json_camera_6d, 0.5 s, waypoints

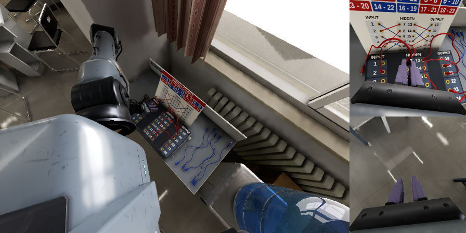R -430 471 809, -51 40 77, -29 -91 28, 24. L -138 -55 823, 56 -2 83, 51 80 -32, 10. Base. Head 74 69. Camera 1745, 0 -36 -93
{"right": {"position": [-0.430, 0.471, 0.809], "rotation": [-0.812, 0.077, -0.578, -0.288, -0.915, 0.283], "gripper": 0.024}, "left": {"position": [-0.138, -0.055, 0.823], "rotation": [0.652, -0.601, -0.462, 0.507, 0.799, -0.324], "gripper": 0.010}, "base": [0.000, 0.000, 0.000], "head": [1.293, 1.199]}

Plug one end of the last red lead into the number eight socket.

{"right": {"position": [-0.430, 0.471, 0.809], "rotation": [-0.812, 0.077, -0.578, -0.288, -0.915, 0.283], "gripper": 0.024}, "left": {"position": [-0.131, -0.007, 0.913], "rotation": [0.662, -0.589, -0.464, 0.501, 0.808, -0.311], "gripper": 0.000}, "base": [0.000, 0.000, 0.000], "head": [1.293, 1.199]}
